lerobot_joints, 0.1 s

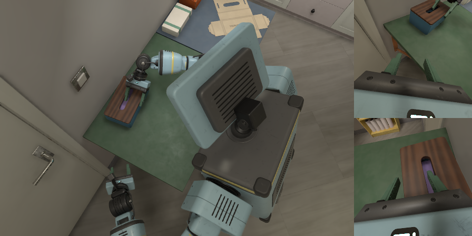R joints 76 20 -51 61 -86 77 -72, 586 -64 80, -9 74 -67, 99 11 -1, 72. L joints 34 73 -32 123 -101 33 -16, 454 262 116, 51 -60 -61, -76 -64 -1, 59. Torso joints 452. Base. Camera 162 350 1302, 14 -33 -93, -89 -46 3
{"right_j1.pos": 76.1, "right_j2.pos": 19.7, "right_j3.pos": -50.5, "right_j4.pos": 61.0, "right_j5.pos": -85.5, "right_j6.pos": 76.7, "right_j7.pos": -72.1, "right_grip.pos": 65, "left_j1.pos": 34.5, "left_j2.pos": 73.1, "left_j3.pos": -32.2, "left_j4.pos": 123.1, "left_j5.pos": -101.4, "left_j6.pos": 33.1, "left_j7.pos": -16.4, "left_grip.pos": 53, "t1.pos": 451.7, "forward.pos": 0.0, "left.pos": 0.0, "turn_left.pos": 0.0}

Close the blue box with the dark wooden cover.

{"right_j1.pos": 76.5, "right_j2.pos": 22.4, "right_j3.pos": -50.0, "right_j4.pos": 66.6, "right_j5.pos": -84.9, "right_j6.pos": 77.8, "right_j7.pos": -68.1, "right_grip.pos": 65, "left_j1.pos": 34.5, "left_j2.pos": 73.1, "left_j3.pos": -32.2, "left_j4.pos": 123.2, "left_j5.pos": -101.6, "left_j6.pos": 33.1, "left_j7.pos": -16.3, "left_grip.pos": 53, "t1.pos": 451.8, "forward.pos": 0.0, "left.pos": 0.0, "turn_left.pos": 0.0}
